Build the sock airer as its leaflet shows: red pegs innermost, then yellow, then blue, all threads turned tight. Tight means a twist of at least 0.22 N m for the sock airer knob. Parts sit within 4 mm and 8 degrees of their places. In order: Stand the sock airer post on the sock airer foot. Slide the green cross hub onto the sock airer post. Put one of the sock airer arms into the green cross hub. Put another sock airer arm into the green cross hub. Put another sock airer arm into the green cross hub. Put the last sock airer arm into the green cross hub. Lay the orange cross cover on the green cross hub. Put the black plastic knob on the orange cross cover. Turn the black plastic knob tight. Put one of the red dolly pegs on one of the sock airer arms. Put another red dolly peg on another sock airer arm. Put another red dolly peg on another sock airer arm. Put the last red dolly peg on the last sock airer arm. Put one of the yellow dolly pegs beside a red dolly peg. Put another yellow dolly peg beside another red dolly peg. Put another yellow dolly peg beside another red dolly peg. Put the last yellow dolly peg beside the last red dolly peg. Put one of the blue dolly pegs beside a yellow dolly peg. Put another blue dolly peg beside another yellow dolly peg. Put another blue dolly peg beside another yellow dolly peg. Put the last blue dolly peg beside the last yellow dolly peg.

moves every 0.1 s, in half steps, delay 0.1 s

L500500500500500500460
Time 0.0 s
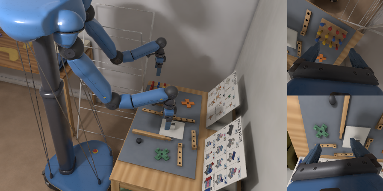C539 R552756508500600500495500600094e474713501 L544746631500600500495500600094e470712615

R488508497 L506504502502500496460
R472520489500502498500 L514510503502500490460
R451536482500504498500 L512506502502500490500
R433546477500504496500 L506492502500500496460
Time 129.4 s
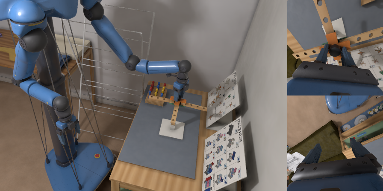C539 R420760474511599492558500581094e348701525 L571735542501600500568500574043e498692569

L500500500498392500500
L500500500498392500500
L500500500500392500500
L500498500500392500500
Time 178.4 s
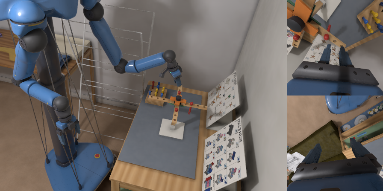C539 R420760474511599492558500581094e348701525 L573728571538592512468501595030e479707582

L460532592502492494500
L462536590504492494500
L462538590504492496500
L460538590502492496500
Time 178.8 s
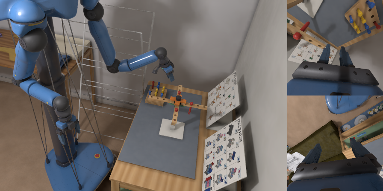C539 R420760474511599492558500581094e348701525 L563734594541590516462501593033e466713590

L460540588502492494500
L462542590504492494500
L464544588504492496500
L464546586504492498500
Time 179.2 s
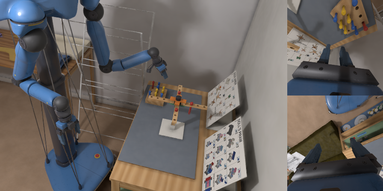C539 R420760474511599492558500581094e348701525 L556742612543588519457501590033e454716593

L463548584504492496500
L463554582502492496500
L465560578502492498500
L471562563504492498500
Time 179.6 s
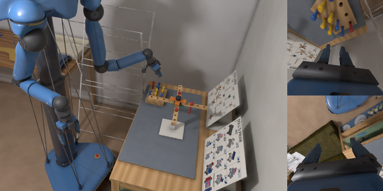C539 R420760474511599492558500581094e348701525 L547754633545586524452501588033e446717593

L478562549504494498500
L487554531502496498500
L493544516
L496532506
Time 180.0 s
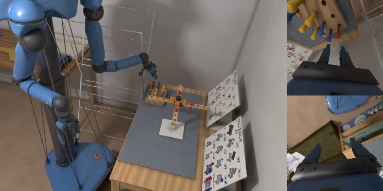C539 R420760474511599492558500581094e348701525 L542767644545585527448500585033e444717593

L500520500
hold
L500500500
hold
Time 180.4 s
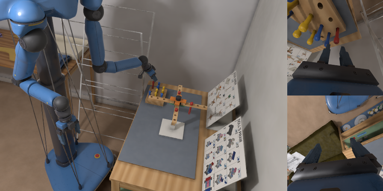C539 R420760474511599492558500581094e348701525 L542772645545585527448500585033e444717593

hold
L500514500
L500528500
L500528500
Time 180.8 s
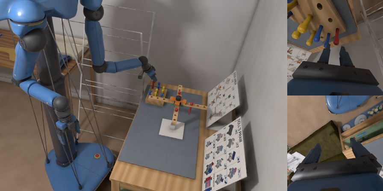C539 R420760474511599492558500581094e348701525 L541775645545585527448500585033e444717593

L500518500
L500512500
L500510500
hold
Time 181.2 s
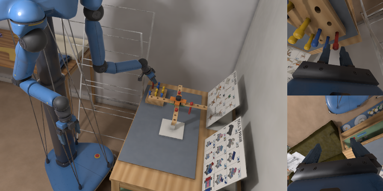C539 R420760474511599492558500581094e348701525 L542779645545585527448500585033e444717594

hold
L500500500500500500467
hold
hold
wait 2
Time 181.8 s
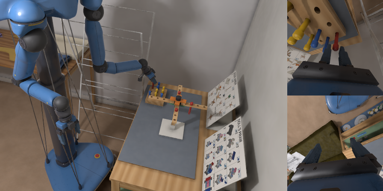C539 R420760474511599492558500581094e348701525 L542779645545585527448500585020e444717594

hold
hold
hold
L500476500
L500448498
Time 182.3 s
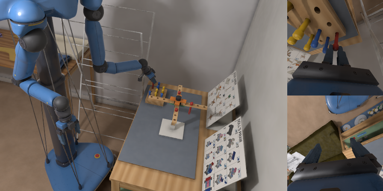C539 R420760474511599492558500581094e348701525 L542779645545585527448500585018e444717594

L500424492500502500500
L501410482500504500500
L504408462500510500500
L508416440500514500500
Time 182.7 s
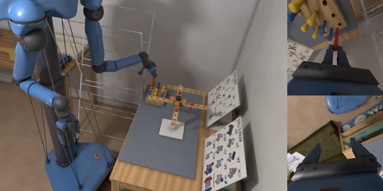C539 R420760474511599492558500581094e348701525 L542761642546585526450500586018e443717593

L509426426500518498500
L511432417500520498500
L512436411500520498500
L512440407498522500500
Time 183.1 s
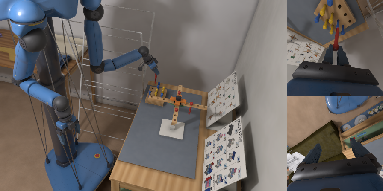C539 R420760474511599492558500581094e348701525 L544745625550584520462500592018e441717592

L512444405498522500500
L512446405500522498500
L512448403500522500500
L512448403498522500500
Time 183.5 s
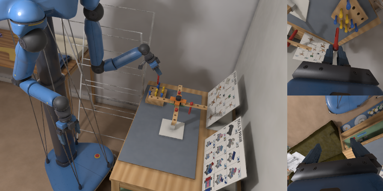C539 R420760474511599492558500581094e348701525 L546732605553584512477500597018e442717591

L512448403498522500500
L512448403500522500500
L512448401500522500500
L512450401500522500500
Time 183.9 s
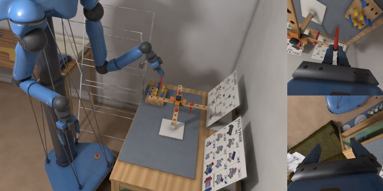C539 R420760474511599492558500581094e348701525 L548721584554584503493500600018e449716590

L510452404500522500500
L510454402500522502500
L510462402500522502500
L510474404500522502500
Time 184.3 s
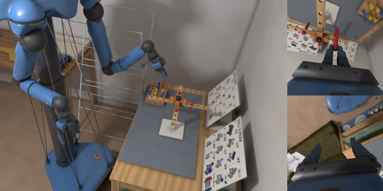C539 R420760474511599492558500581094e348701525 L551710562554584495510500600018e460714585

L509496420500518500500
L506518442500512500500
L503528468498508500500
L500528488
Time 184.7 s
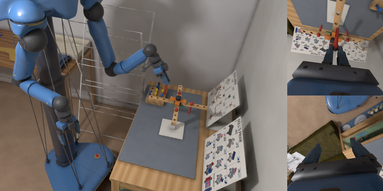C539 R420760474511599492558500581094e348701525 L552711546552585489521499598018e466712579

L500522498
L500516500
L500510500
L500506498
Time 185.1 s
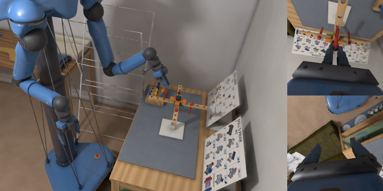C539 R420760474511599492558500581094e348701525 L552716546552585488522500598018e463713580

hold
hold
hold
L498506502
L498512502500500502500
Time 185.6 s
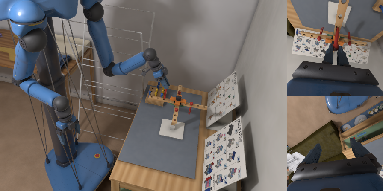C539 R420760474511599492558500581094e348701525 L552716545552585488522500598018e463713580

L500514502
L500512502500500500500
L492518502500500498500
L486526503500500496500
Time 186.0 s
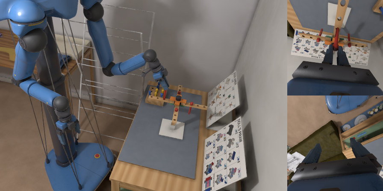C539 R420760474511599492558500581094e348701525 L552719546551585488522500598018e462713581

L488544502
L496566502500500500500
L500578502
L502578502
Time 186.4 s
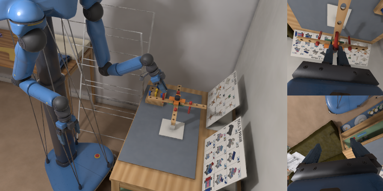C539 R420760474511599492558500581094e348701525 L550727546554583488522500598018e455715584

L502566500
L502552500
L500532502
L498516502
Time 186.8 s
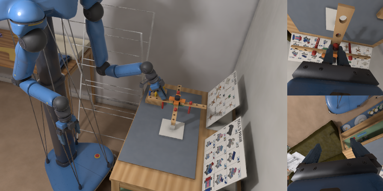C539 R420760474511599492558500581094e348701525 L551739546554583488522500598018e451716586

hold
hold
L506502500500500506500
L510494500500500508512
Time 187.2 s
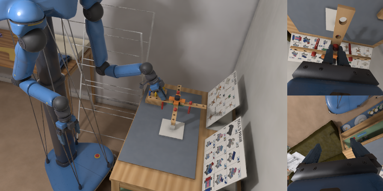C539 R420760474511599492558500581094e348701525 L551739546554583488522500598018e451716586

L510494500
hold
hold
hold
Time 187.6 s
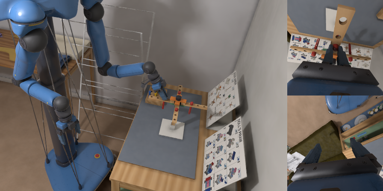C539 R420760474511599492558500581094e348701525 L552739546551585488522501598024e454715585

hold
L500496500
L500478500
L500456504
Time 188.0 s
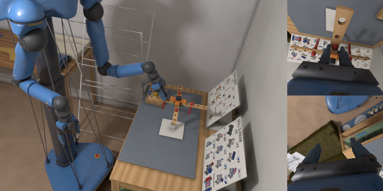C539 R420760474511599492558500581094e348701525 L552738546551585488522501598030e454715585

L497452532
L493460564
L490490587500502500500
L490522596500502498503
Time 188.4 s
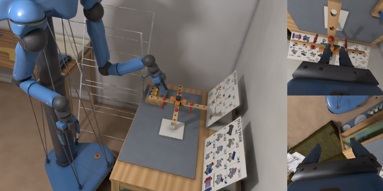C539 R420760474511599492558500581094e348701525 L551729553551585488522501598030e454715586

L490542596
L490546593
L490550591
L490554589502500500500
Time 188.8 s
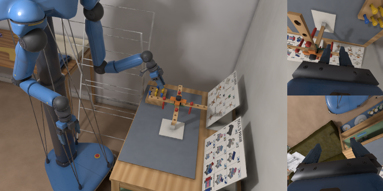C539 R420760474511599492558500581094e348701525 L549736574552585487523501597030e445717590

L489558585
L489560585
L489566581
L491568574
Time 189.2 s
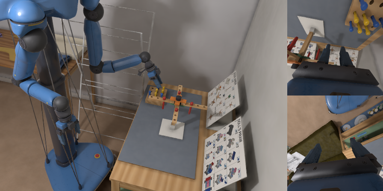C539 R420760474511599492558500581094e348701525 L547749593552585487524501597033e439717591

L493570562
L494568548
L497558530
L499546516
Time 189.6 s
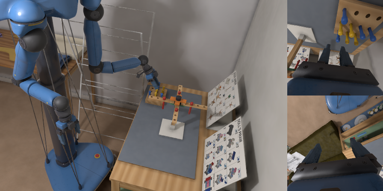C539 R420760474511599492558500581094e348701525 L545764607552585487523501597033e438717591

L500532506
L500520500
hold
L498502500
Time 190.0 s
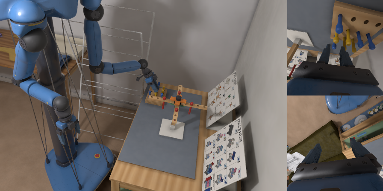C539 R420760474511599492558500581094e348701525 L545772609552585487523500597033e439717591

hold
hold
L502512500
L502526498
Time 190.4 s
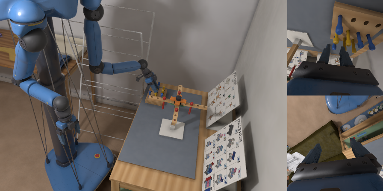C539 R420760474511599492558500581094e348701525 L545773609552585488523500597033e439717591

L502524498
L500518500502500502500
L500512500
L500510498500500500500
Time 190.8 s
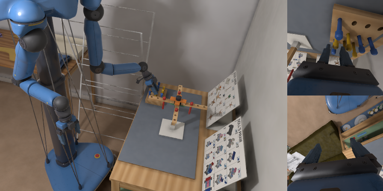C539 R420760474511599492558500581094e348701525 L545778609551585488523500597033e440717591

hold
hold
hold
L498500500500500500467
hold
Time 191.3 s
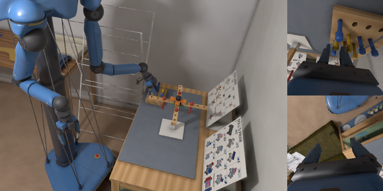C539 R420760474511599492558500581094e348701525 L545779609551585488523500597033e440717591

L500500500
hold
hold
hold
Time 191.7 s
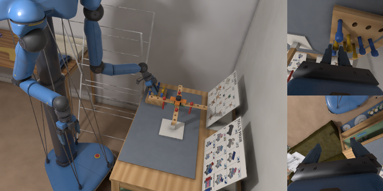C539 R420760474511599492558500581094e348701525 L545779609551585488523500597019e440717591

hold
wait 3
L500478500
L500454500
L500430496
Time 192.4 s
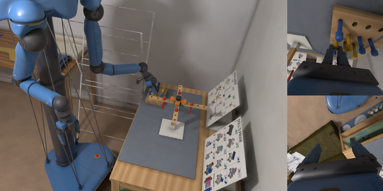C539 R420760474511599492558500581094e348701525 L545777609552585488523500597018e440717591

L500412490
L499406476
L498410460
L498416446
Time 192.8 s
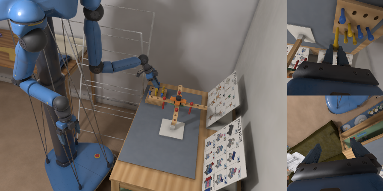C539 R420760474511599492558500581094e348701525 L545759606552585488523499597018e438717591

L497420438498502500500
L499422434
L499426432
L497428428498500498500
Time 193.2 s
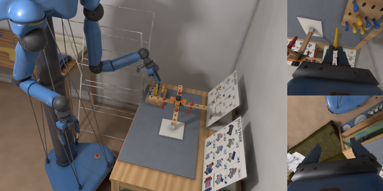C539 R420760474511599492558500581094e348701525 L545741593551585488524500597018e439717591

L497430426
L497432426
L497434424
L497436422
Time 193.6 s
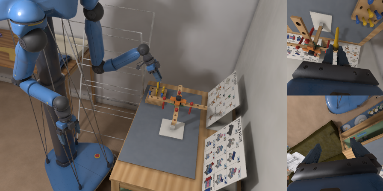C539 R420760474511599492558500581094e348701525 L544726577552584487523500597018e444717591

L499438422500498502500
L499444420
L497456422
L495482432
